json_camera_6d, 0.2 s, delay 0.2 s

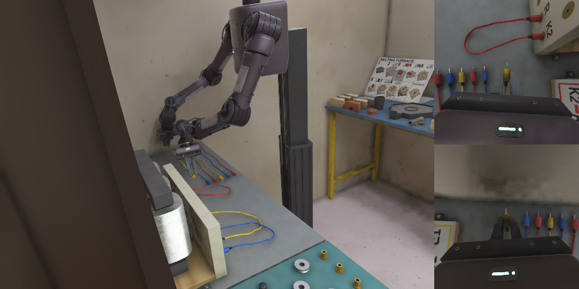R -288 -4 1665, -17 66 73, 83 -31 47, 13. L -107 126 1282, 24 96 -12, -95 21 -22, 13. Base. Camera 1485, -12 -92 -38
{"right": {"position": [-0.288, -0.004, 1.665], "rotation": [-0.534, -0.683, 0.499, 0.829, -0.306, 0.469], "gripper": 0.013}, "left": {"position": [-0.107, 0.126, 1.282], "rotation": [0.188, -0.162, -0.969, -0.953, 0.209, -0.220], "gripper": 0.013}, "base": [0.000, 0.000, 0.000]}

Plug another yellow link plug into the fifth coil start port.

{"right": {"position": [-0.272, -0.043, 1.595], "rotation": [-0.653, -0.635, 0.414, 0.720, -0.350, 0.599], "gripper": 0.000}, "left": {"position": [-0.118, 0.083, 1.240], "rotation": [-0.061, -0.120, -0.991, -0.993, 0.110, 0.048], "gripper": 0.000}, "base": [0.000, 0.000, 0.000]}
